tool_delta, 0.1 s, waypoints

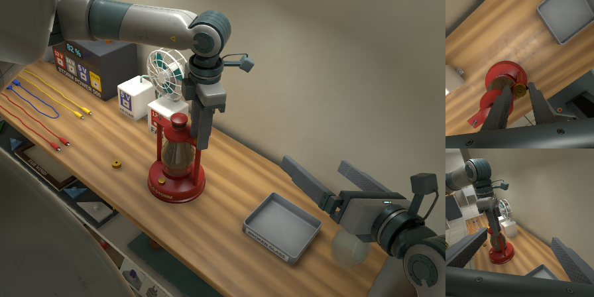R 223 479 501, -40 24 89, 90 30 32, 128. L 9 598 690, -1 100 0, 37 0 -93, 35. Camera 793, 7 67 74, 99 -11 0

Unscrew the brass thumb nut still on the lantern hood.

R500500500 L500500499500500567500
